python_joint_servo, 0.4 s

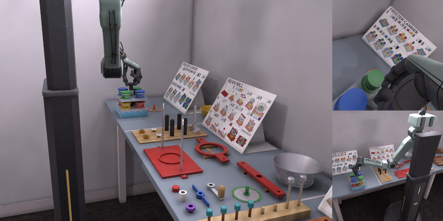R joints -81 27 81 -34 -92 62, 285 596 197, 0 1 -100, 98 22 0, 29, tips 20 31 149, 31 80 150, 8 80 150, -14 51 67. Torso joints 786. Base. Camera -120 -1259 600, 31 91 -29, 95 -32 2
arm.servo_j([-1.408, 0.473, 1.417, -0.589, -1.600, 1.081])
arm.gripper.move(0.029)
arm.move_thumb(0.020, 0.031, 0.149)
arm.move_index(0.031, 0.080, 0.150)
arm.move_middle(0.008, 0.080, 0.150)
arm.move_ring(-0.014, 0.051, 0.067)
torso.move(0.786)
base.move(0.000, 0.000, 0.000)

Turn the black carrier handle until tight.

arm.servo_j([-1.436, 0.677, 1.063, -0.653, -1.849, 1.668])
arm.gripper.move(0.014)
arm.move_thumb(0.021, 0.048, 0.144)
arm.move_index(0.030, 0.072, 0.148)
arm.move_middle(0.007, 0.072, 0.147)
